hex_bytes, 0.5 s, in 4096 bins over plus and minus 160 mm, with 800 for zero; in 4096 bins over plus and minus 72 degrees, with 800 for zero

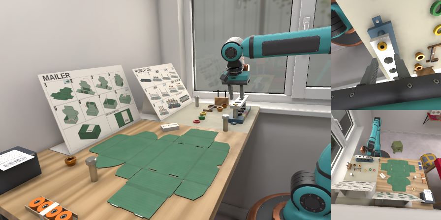R 317 216 921, 17 96 24, -81 0 58, 36. Camera 331, -2 27 96, 100 7 0

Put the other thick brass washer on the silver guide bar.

3D58FE91C8AD8F6B03B96
